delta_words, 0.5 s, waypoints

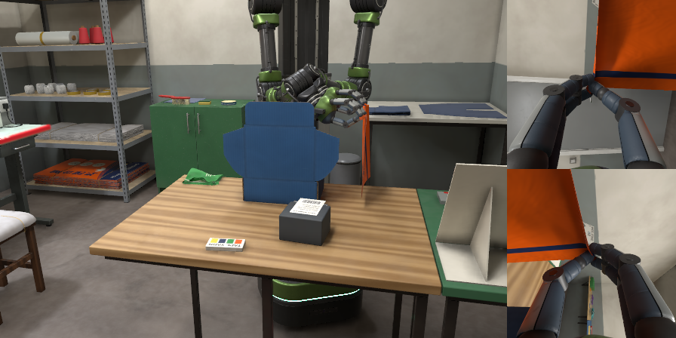R 318 245 1322, 80 7 -60, 5 -100 -4, 0, tips 0 -4 146, 12 5 147, -12 5 147. L 375 244 1537, 80 7 -60, -6 100 5, 0, tips 0 4 146, 12 -4 147, -12 -4 147. Base. Camera 1344, -1 30 96, 100 2 0

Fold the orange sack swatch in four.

R right 13 down 15 near 4 open 1t500508496i500493497m500493497 L right 13 down 15 near 4t500492496i500507497m500506498 B500500500
